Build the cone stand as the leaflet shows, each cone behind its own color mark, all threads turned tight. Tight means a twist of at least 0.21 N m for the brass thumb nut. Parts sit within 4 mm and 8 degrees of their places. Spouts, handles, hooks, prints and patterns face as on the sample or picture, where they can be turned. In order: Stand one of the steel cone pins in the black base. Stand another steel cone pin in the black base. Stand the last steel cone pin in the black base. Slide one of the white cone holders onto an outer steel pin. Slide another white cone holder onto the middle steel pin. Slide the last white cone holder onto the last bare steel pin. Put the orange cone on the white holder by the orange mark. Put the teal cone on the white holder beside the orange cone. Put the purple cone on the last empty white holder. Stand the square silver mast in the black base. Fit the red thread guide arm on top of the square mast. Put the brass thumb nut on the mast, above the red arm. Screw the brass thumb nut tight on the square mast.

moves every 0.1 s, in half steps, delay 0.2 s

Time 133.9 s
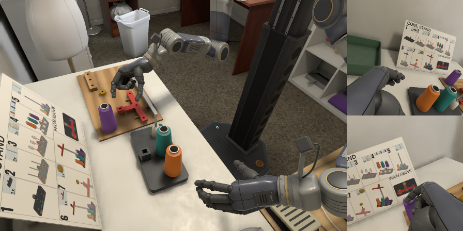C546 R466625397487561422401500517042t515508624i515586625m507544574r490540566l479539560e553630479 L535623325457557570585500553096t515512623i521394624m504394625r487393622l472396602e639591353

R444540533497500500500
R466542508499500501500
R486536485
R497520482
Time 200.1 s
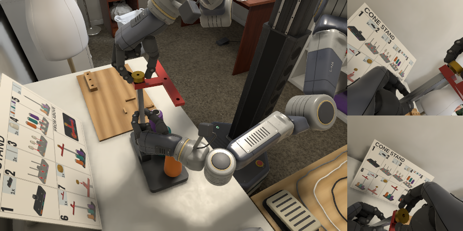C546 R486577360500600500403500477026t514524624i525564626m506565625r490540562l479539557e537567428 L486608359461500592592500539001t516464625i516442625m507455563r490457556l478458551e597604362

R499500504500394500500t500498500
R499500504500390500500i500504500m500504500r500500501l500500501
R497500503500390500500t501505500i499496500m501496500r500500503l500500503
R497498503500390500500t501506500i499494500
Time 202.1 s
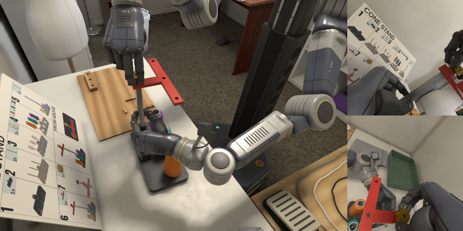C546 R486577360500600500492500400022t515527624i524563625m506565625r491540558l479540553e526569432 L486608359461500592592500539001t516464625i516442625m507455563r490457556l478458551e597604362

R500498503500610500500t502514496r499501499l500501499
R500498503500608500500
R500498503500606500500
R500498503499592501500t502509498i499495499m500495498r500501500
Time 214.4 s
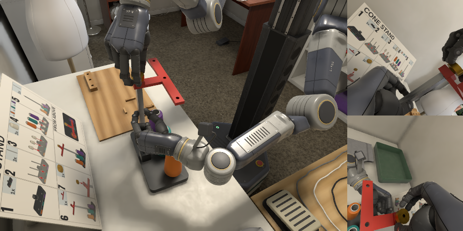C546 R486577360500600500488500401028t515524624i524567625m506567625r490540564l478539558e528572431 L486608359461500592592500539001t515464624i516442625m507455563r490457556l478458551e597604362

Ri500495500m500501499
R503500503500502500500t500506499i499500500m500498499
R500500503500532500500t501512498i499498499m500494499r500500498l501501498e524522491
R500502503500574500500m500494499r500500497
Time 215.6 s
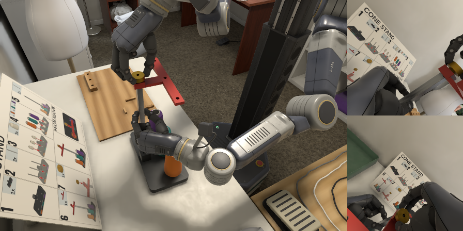C546 R486577360500600500418500443023t515526624i523563625m507565625r490540560l479540555e537573429 L486608359461500592592500539001t515464624i516442625m507455563r490457556l478458551e597604361

R499500504500488500500t500498500i500501500m501501500
R499500504501440499500t500497500i499503500m500502500
R499500504501412499500t500497500i499504500m500504500
R499500504500398500500i500504500m500504500e488536511
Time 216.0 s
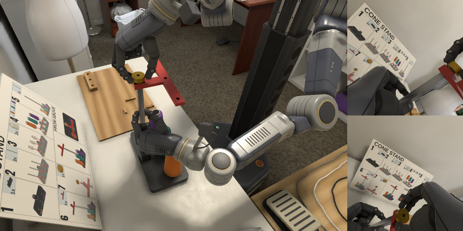C546 R486577360499600500402499480026t515525624i524565625m507566625r490540560l478540554e538567428 L486608359461500592592500539001t515464624i516442625m507455563r490457556l478458551e597604361

R500500503500392500500i500504500m500504500l501500501
R500498503500390500500r500500502l500500502
R499500504500390500500t500506500i500495500m500495500r500500505l500499505
R499500504500390500500i500495500
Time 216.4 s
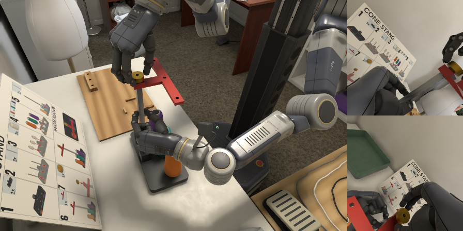C546 R486577360500600500441500420033t515522624i523570625m507571625r490541561l478540555e535575430 L486608359461500592592500539001t515464624i516442625m507455563r490457556l478458551e597604362

R500498503499404499500i500495500m500494500r500500503
R500498503499446499500t500499500i500495500m500494500
Ri500495500m500499500
Ri500494500
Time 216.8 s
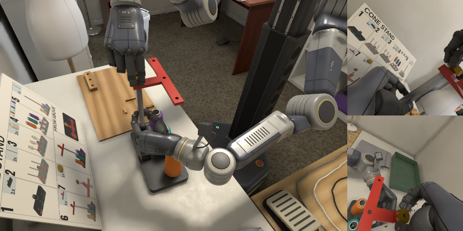C546 R486577360500600500515500401026t516525625i523566625m507566626r490540566l478539560e523566432 L486608359460500592592500540001t515464624i516441625m507455563r490457556l478458551e597604362

R502500504500514500500t499504499i500499499m500498499
R499500504500554500500t500510498i500497499m499494498r500500499l501500499
R499500504500588500500t500511498r500500497l501500497e553552485
R500500503501604501500t501511498i499496499m499494498
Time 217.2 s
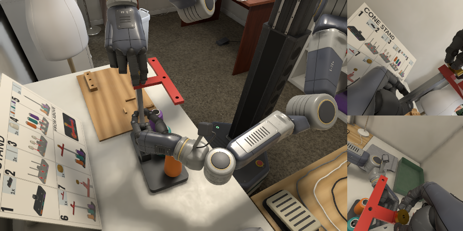C546 R486577360500600500521500402026t516523625i524562626m507565626r490540566l478539560e523565433 L486608359461500592592500539001t515464624i516441625m507455563r490457556l478458551e597604362

R501500501501608501500t501512497i499495498m500493497r500500497l501500497
R501500501500610500500t501513497i499494498m500492497r500500497l501500497
R500500503500610500500t502514497i499494498r500500497
R500498503500606500500t502514496m500491497r500500497l500500498
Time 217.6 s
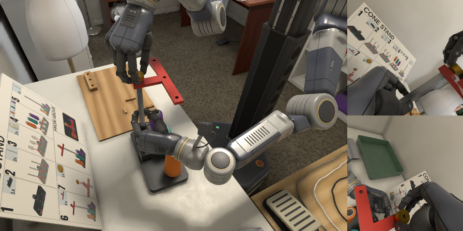C546 R486577360500600500448500415022t515526624i524562625m506564625r490540563l479539557e534575430 L486608359461500592592500539001t515464624i516442625m507455563r490457556l478458551e597603362

R500498503500598500500t502511498i499495499m500493498
R500498503500560500500t500503499i500498499m500498499r500500501l500500501
R500498503500514500500t500499500i500501500m499500500
R500500506501464499500t500498500i500502500m500502500
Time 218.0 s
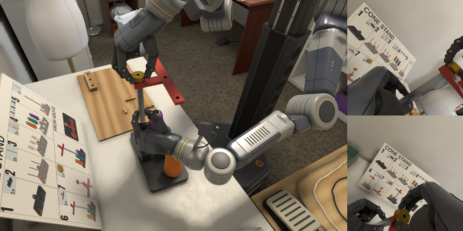C546 R486577360500600500403500477022t515526624i524562625m507565626r490540559l479539554e538568428 L486608359461500592592500539001t515464624i516442625m507455563r490457556l478458551e597603362

R500500506501424499500t500497500i500503500m500503500
R499500504500402500500t500495500i500504500m500504499
R500500503500394500500i499508500m500506499r500500502l500500502
R500500503500392500500t500499500i499506500m500504500
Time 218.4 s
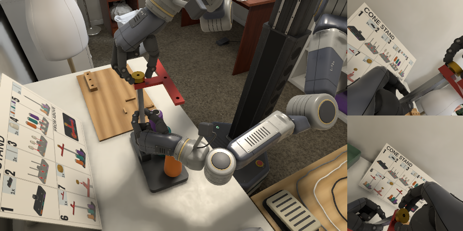C546 R486577360500600500409500458027t515524624i525565626m506567626r491540561l479539555e538572428 L486608359461500592592500539001t515464624i516442625m507455563r490457556l478458551e597603362

R497500503500390500500t500503500i499498500m500498500r500500505l500500504e461480508
R497498503500390500500t500506500i500494500m500495500
R500500503500392500500t500506500m500495500
R500498503499424499500t500505500i500494500m500495500
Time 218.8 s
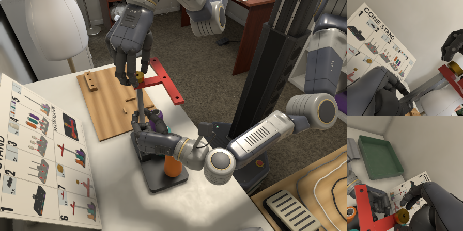C546 R486577360499600501468500405035t515521624i524571626m506572625r491540564l479539558e531574431 L486608359461500592592500539001t515464624i516442625m507455563r490457556l478458551e597603362

R500498503499468499500t499499500i500494500m500495500
Ri500499500m500495500
Rt499506499i500498499m500499499r500500499
Rt500514497i499497498m500498498r500500498l500500498
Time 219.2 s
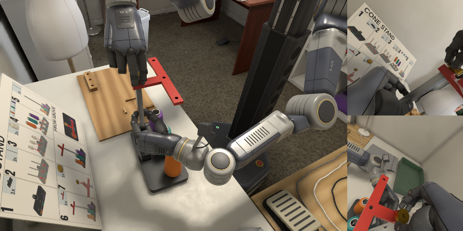C546 R486577360500600500522500402025t516525625i524564626m506565626r491540566l479539560e522564433 L486608359461500592592500539001t515464624i516442625m507455563r490457556l478458551e597603362

Rt500517496i499494498m500497498r500500497l501500497
Rt500514496m500495498r500500497
Rt500513497i499493498m500494498r500500497l501501497
R500500503500502500500r499500497
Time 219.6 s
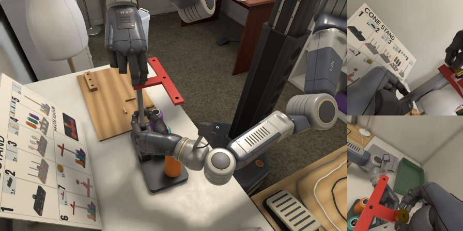C546 R486577360500600500522500402023t516526624i524564625m506565625r491540564l479539558e522564433 L486608359460500592592500540001t515464624i516442625m507455563r490457556l478458551e597603362

R500500503500532500500t500513497r499500497l500500498
R500500503500572500500t500514497i499493498r500500497l500500498
R502500504500596500500t501515496m499493497l500500498
R502500504500600500500t502515496r500501497l500501498e552534487
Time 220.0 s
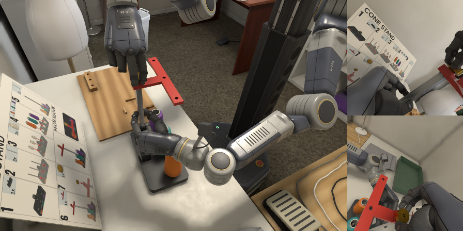C546 R486577360500600500512500401023t515527624i524563625m507565625r490540561l479540555e524567432 L486608359460500592592500540001t515464624i516442625m507455563r490457556l478458551e597603362

R500498503500572500500l500501498
R499498501500530500500
hold
R499498504500500500500t504515496r500501499l500501499
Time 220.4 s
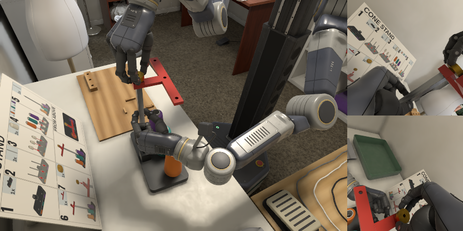C546 R486577360500600500450500414022t514527624i524563625m506565625r490541557l479541552e535575430 L486608359461500592592500539001t515464624i516441625m507455563r490457556l478458551e597604362

hold
R501498501500502500500i498493498r500502499
R501498501500524500500t504523493i498489497m500489496
R500500503500554500500t505525491i498488496m500488495
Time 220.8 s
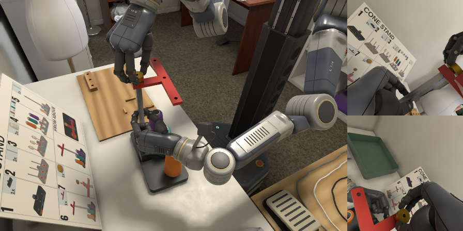C546 R486577360500600500447500415022t514527624i524563625m506565625r490541556l478542551e535575430 L486608359461500592592500539001t515464624i516442625m507455563r490457556l478458551e597604362

R500500503500572500500t505526491i498487496m500487495
R500498503500576500500 Lt499470486
R500498503500578500500m499486495
R500500503500578500500
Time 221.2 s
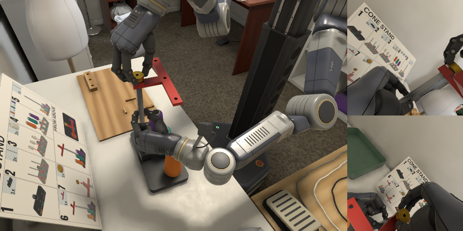C546 R486577360500600500422500437021t514528624i524562625m507565625r490543556l478542551e537575429 L486608359461500592592500539001t515464624i516441625m507455563r490457556l478458551e597604362

R499498504500554500500t509526491
R500498506500524500500
hold
Rt512526491m499484493
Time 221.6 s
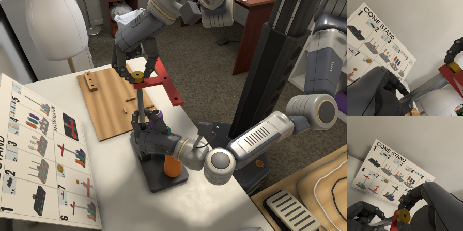C546 R486577360500600500401500483021t511528624i524561625m507566626r490543556l478542551e538566427 L486608359461500592592500539001t516464624i516442625m507455563r490457556l478458551e597604362

Rt511523492i497490496m499486494
Rt505511498i499495499m500493498
Rt499500500i500501500m500501500
R500500503500500500500t499498500i500502500m500502500
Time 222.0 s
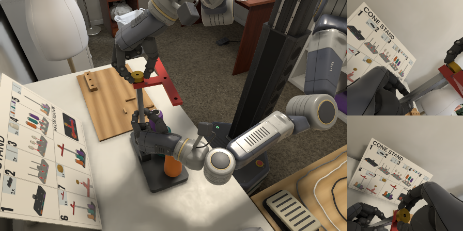C546 R486577360500600500401500486021t512528624i524561625m506566626r490543556l478542551e538565427 L486608359461500592592500539001t516464624i516442625m507455563r490457556l478458551e597604362

R500500503500498500500t500497500i500503500m500503500
R500500503499474499500t501497500i500503500m500503500
R500500503499440499500t502495500i500509500m500505500r500498502l500499501
R499500504500422500500t503497500i499507500m500502499r500498506l501498505
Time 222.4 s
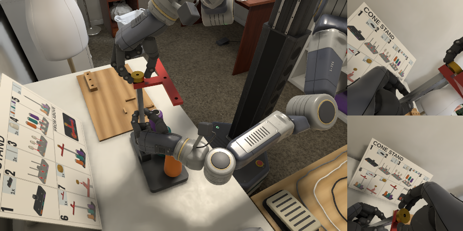C546 R486577360499600500401499485026t511525624i525564625m507569626r490543556l478542551e538565427 L486608359461500592592500539001t516464624i516442625m507455563r490457556l478458551e597604362

R499500504500418500500r500500505l500499504
R499500504500416500500t502500500r500499503l501498504
R500498503500416500500r500500502l501498503
R500498503499442501500l501499503
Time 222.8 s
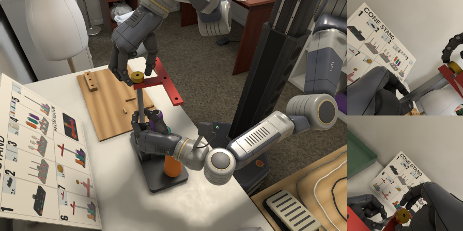C546 R486577360500600500422500438036t513522624i524572626m507572625r490541561l478540555e537574429 L486608359461500592592500539001t516464624i516442625m507455563r490457556l478458551e597604362

R500498503499476501500r500500502
Rr499500502
R500500503t501501500i500498500m500499500r500499503l500500502
Rt501505500i500494500m500495500
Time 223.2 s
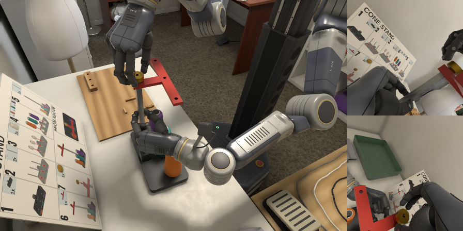C546 R486577360499600500454499411036t514522624i524572626m507572625r491541563l479539558e533575430 L486608359461500592592500539001t516464624i516442625m507455563r490457556l478458551e597604362

hold
Rt500504500i500494500m500495500
Rt500499500i500494500m500495500
Ri500494500m500495500
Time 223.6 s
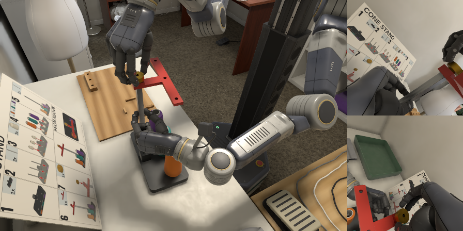C546 R486577360499600500454500411028t515525624i524567626m507568625r491540566l479539560e533575430 L486608359461500592592500539001t516464624i516442625m507455563r490457556l478458551e597604362

Rt500507499i499497499m500498499l500500499
Rt502519495i499495497m499495497r500500498l500500498
Rt503528491i498491496m499491496r500500497l501500497
R500500503500528500500i498489496m499490496
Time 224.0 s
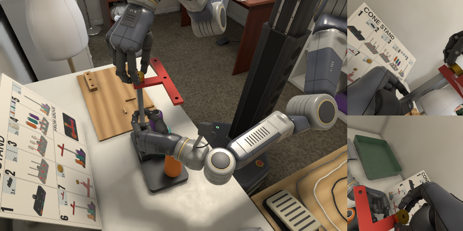C546 R486577360499600500454499411025t515524624i524563626m507564625r491540566l479539560e533575430 L486608359461500592592500539001t516464624i516442625m507455563r490457556l478458551e597604362

R500500503500566500500t502524492i498488496m500488495r500500497l501501497
R500498503500562500500r500500497
R500498503500530500500t506523493i498489497l500500498
Rt509524492i498490497m499486495r499500497l500500498
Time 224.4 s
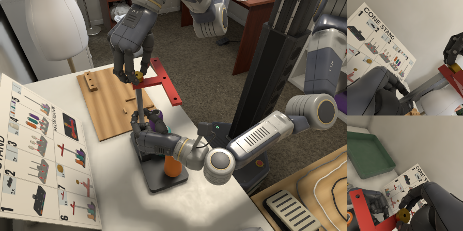C546 R486577360500600500435500424021t512528624i524562625m506566625r491540563l479539556e536576430 L486608359461500592592500539001t516464624i516441625m507455563r490457556l478458551e597604362

hold
Rt511525491m498486494r500501497l500501498
R499498504500522500500t511528490i498489496m498484493r500501498l500501498
R499500504500550500500t511528490
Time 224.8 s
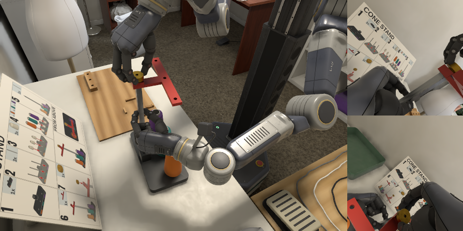C546 R486577360500600500426500433021t510528623i524561625m507566625r490540559l479539554e536575429 L486608359461500592592500539001t516464624i516441625m507455563r490457556l478458551e597604362

R500498503500546500500t511528490r500501499l500501499
R500498503t512528490
hold
Rt513528489i497489496r499501499l500501499
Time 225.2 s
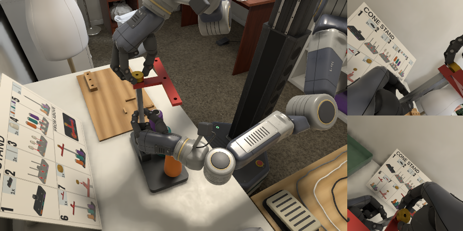C546 R486577360500600500412500453020t510528623i524561625m506566625r490541557l479541552e538573429 L486608359461500592592500539001t516464624i516441625m507455563r490457556l478458551e597604362

R499498504500502500500t513529489i497488496m499483493
R499498504500524500500t514530488i497487495r500502499
R499500504500550500500
R500498503500546500500t514531488r500501500
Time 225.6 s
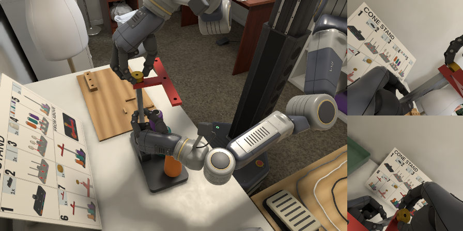C546 R486577360500600500411500454020t511528623i524561625m506566625r490542556l478542551e538573429 L486608359461500592592500539001t516464624i516441625m507455563r490457556l478458551e597604362

R500498506500522500500m499482492
Rt500524490i498489496m499479491
Rt493511495i499491497m500486494 Li505526487
R504498504500500500500t494509496m500487495
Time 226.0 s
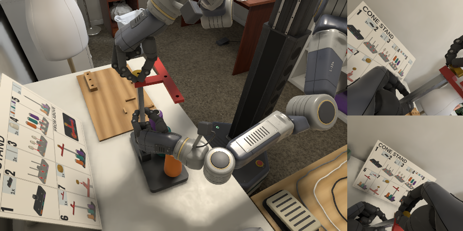C546 R486577360499600500402500479000t526548617i522554622m506561624r490543556l478542551e538567428 L486608360462500592592500538001t516466625i516443625m507455563r490457556l478458551e597604362

Rt494504499i499494498m500492497r500500501l500499501
Rt492488504i500505500m500503499r500499502l501498504
Rt489473507i501515502m501513501r500496506l500499505
Rt489470507i501516501m501515501r500498505l500499505
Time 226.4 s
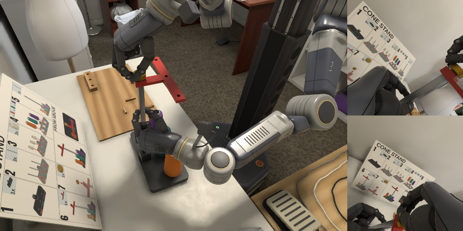C546 R485577360499600500402499480000t526550617i523556624m506559624r490543556l478542551e538567428 L486608360462500592592500538001t516466625i517443625m507455563r490457556l478458551e598604362

Rt489468506i501512501r500499504
Rt488470504r500500502
Rt493485500m500501500r500500502l501500502 Lt499468485
Rt499500500r500500502
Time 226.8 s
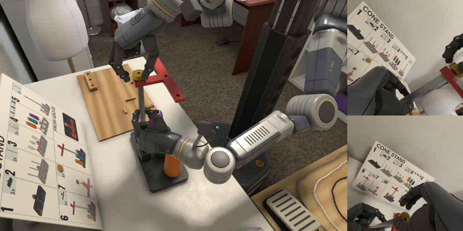C546 R486577360499600500402499480033t518525624i524573625m506574625r490540562l478540557e538567428 L486608360461500592592500539001t516465625i516443625m507455563r490457556l478458551e597604362

Rt502507500r500500502
Rt503507500r500500502l500499501
R500500503
hold
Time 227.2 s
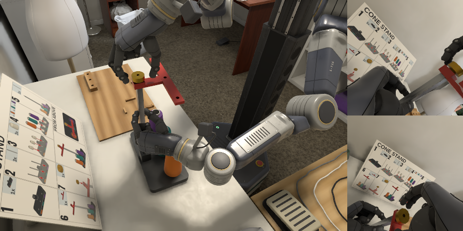C546 R486577360499600500402499479044t513516624i524574625m506575625r490540565l479540558e538567428 L486608359461500592592499539001t516465624i516442625m507455563r490457556l478458551e597604362

hold
R498500506500486500500t500501500i500498500m500499500
R496500507500468500500t500503500e503524503
R498500506501436499500t501510498i499494499m500495499r500500498l501500499
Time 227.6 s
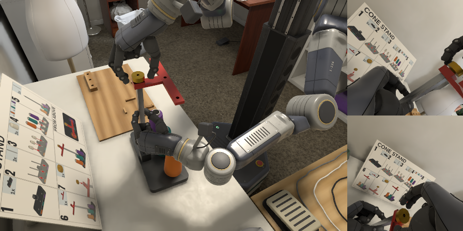C546 R486577360499600500402500478041t515519624i524574625m506575625r490540566l478539559e538567428 L486608359461500592592499539001t516465624i516442625m507455563r490457556l478458551e597604362

R500500503501406499500t500502500i500498500m500499500r500501500l501500500
R497500503500394500500t500508499i500496499m500495499r500500499l500500499
R497498503497400500500t499496501i500503500m500501500r500500501l500500501
R499498504497438500500m500501501
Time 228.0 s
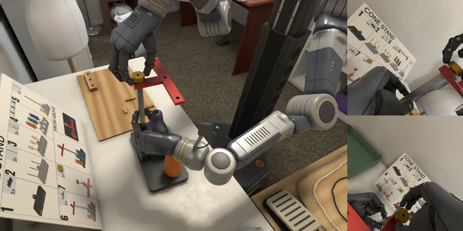C546 R486578360500600501428501430032t515524624i524570625m506572625r490540565l479539559e537574429 L486608359461500592592499539001t516465624i516442625m507455563r490457556l478458551e597604362

R499498504499476501500m500502501
R503500503500496500500
Rt500505500i500497500m500496500
Rm500495500
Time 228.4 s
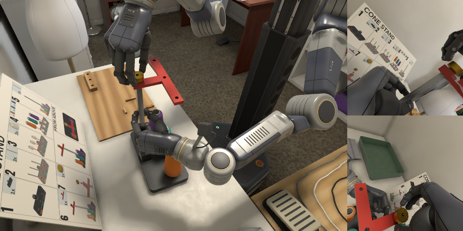C546 R485577360499600500460499408036t515521624i523572625m506572625r490540566l479539560e533575430 L486608359461500592592499539001t516464624i516442625m507455563r490457556l478458551e597604362

Rt500505500i500496500m500495500
Rt500505500i500497500m500495500
Rt500499500i500496501m500495500
Rt500499500m500495500
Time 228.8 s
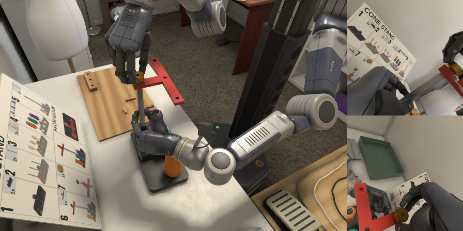C546 R486577360500600500459500409027t515526624i523568625m506567625r490540566l479539560e533575430 L486608359461500592592499539001t516464624i516442625m507455563r490457556l478458551e597604362

Ri500495500m500500499
Ri500493500
Rt501507499i500496499m500496499
Rt501516496i499493497m499491498r500500498l500500498
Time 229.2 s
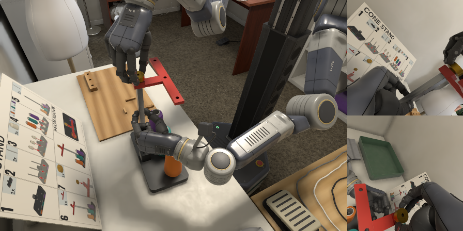C546 R486577360500600500459500409026t515524625i524565626m506565625r490540566l479539560e533575430 L486608359461500592592500539001t516464624i516442625m507455563r490457556l478458551e597604362

R500500503500506500500r500500497l501500497
R500500503500544500500t502517495i499492497m500492497r500500497
R500500503500576500500t502519494i498491497m500491496r500500497l501501497
R500498503500558500500t504522493i498490497m500489495r500500497
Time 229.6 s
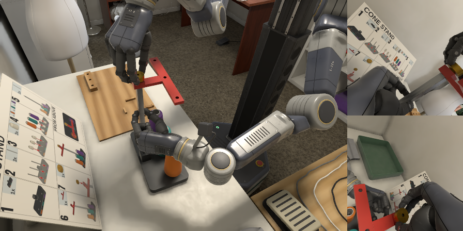C546 R485577360500600500454500411022t514526624i524564625m506563625r490540564l479539557e533575430 L486608359461500592592499539001t516464624i516442625m507455563r490457556l478458551e597604362

R500498503500522500500t508524492i498489496m499487494r500500497l500500498
Rt511527491i498488496m499485493r500500497l500500498
R499498504500502500500t512528490i497487496m499484493l500500498
R499498504r500501498l500501498
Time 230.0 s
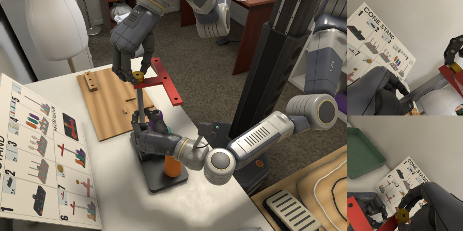C546 R486578360500600500427500431021t509527623i524562625m507564625r490540560l479540554e537575429 L486608359461500592592500539001t516464624i516442625m507455563r490457556l478458551e597604362

Rt512528490m498484493r500501498l500501498
hold
Rt513528490r499501499l500501499
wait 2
R499500504t514528490r500502499
